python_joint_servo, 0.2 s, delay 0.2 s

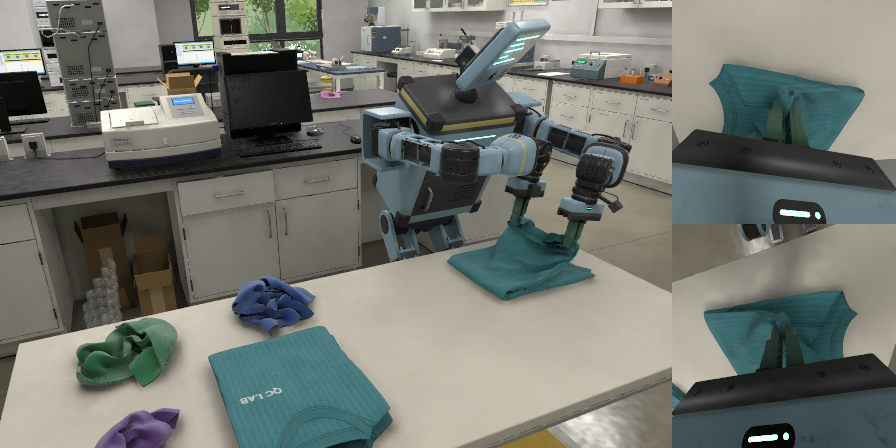R joints 117 -2 -93 104 93 -98 107, 339 52 917, 0 -19 -98, 1 98 -19, 6. L joints 106 22 -77 85 85 -87 -119, 550 50 917, -1 -21 -98, -1 -98 21, 7. Torso joints 405. Base. Camera 1524 -1015 1516, -86 34 -37, 38 92 -3
right.servo_j([2.043, -0.035, -1.620, 1.815, 1.621, -1.709, 1.859])
right.gripper.move(0.006)
left.servo_j([1.852, 0.378, -1.346, 1.482, 1.488, -1.526, -2.071])
left.gripper.move(0.007)
torso.move(0.405)
base.move(0.000, 0.000, 0.000)

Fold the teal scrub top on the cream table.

right.servo_j([1.997, -0.143, -1.685, 1.678, 1.587, -1.712, 1.834])
right.gripper.move(0.004)
left.servo_j([1.770, 0.460, -1.330, 1.512, 1.478, -1.447, -2.141])
left.gripper.move(0.004)
